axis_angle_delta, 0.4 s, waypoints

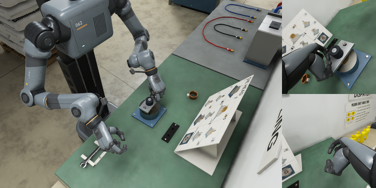R 571 -282 184, 50 50 -70, 71 -70 1, 9, tips 17 28 108, 26 64 109, 6 44 75, -13 40 66. L 478 50 92, 0 1 -100, -95 30 1, 4, tips 17 -32 107, 25 -61 108, 6 -44 70, -13 -40 62. Base. Camera 871 -519 918, -43 50 -76, 78 63 -3

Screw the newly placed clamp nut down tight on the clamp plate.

right position: -0.1 -0.1 -0.1; rotation: 0.92 -0.39 0.04 0.1; gripper: 0.9; thumb: 0.0 0.0 0.0; index: 0.0 -0.1 0.0; middle: 0.0 0.1 0.0; ring: 0.0 0.0 0.0
left position: -0.4 -0.1 0.2; rotation: 0.01 -0.03 1.00 46.8; gripper: 0.4; thumb: 0.0 -0.1 0.0; index: 0.0 0.2 0.1; middle: 0.0 0.0 0.3; ring: 0.0 0.0 0.3
base: 0.0 0.0 0.0
